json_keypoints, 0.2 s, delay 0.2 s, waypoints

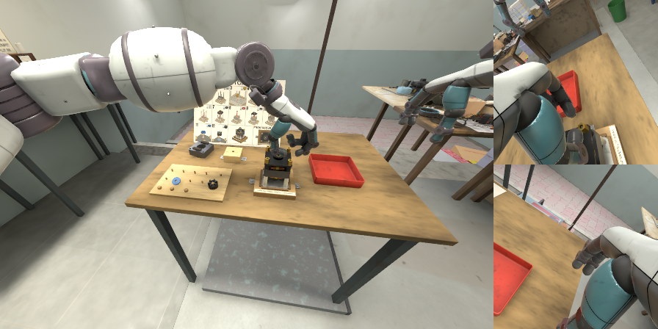R 727 -449 219, -1 0 -100, 100 -5 -1, 90, tips 22 3 153, 34 113 155, 9 113 154. L 666 -90 147, -1 1 -100, -15 99 1, 10, tips 24 -37 133, 26 -80 135, 9 -54 93. Base. Head 4 38. Camera 265 6 418, 79 6 -61, 7 -100 0
{"right": {"points": [727.9, -449.3, 339.2, 672.0, -446.5, 219.7, 781.6, -452.2, 218.7], "thumb": [21.6, 2.9, 153.3], "index": [33.9, 113.2, 154.7], "middle": [9.4, 112.9, 154.3]}, "left": {"points": [667.0, -90.4, 266.7, 664.2, -74.8, 146.8, 668.6, -104.3, 146.6], "thumb": [24.2, -36.8, 133.2], "index": [26.1, -79.7, 135.3], "middle": [8.8, -54.5, 93.1]}, "base": [0.0, 0.0, 0.000], "head": [0.075, 0.661]}

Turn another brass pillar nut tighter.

{"right": {"points": [725.6, -448.7, 339.7, 671.1, -445.7, 219.4, 781.1, -452.4, 219.9], "thumb": [21.6, 2.5, 153.2], "index": [33.8, 113.5, 154.7], "middle": [9.4, 113.1, 154.3]}, "left": {"points": [664.2, -74.2, 280.8, 653.6, -62.6, 160.9, 673.7, -84.8, 160.7], "thumb": [24.4, -36.3, 133.0], "index": [26.4, -79.4, 135.5], "middle": [8.8, -54.5, 93.2]}, "base": [-0.2, 0.0, 0.000]}
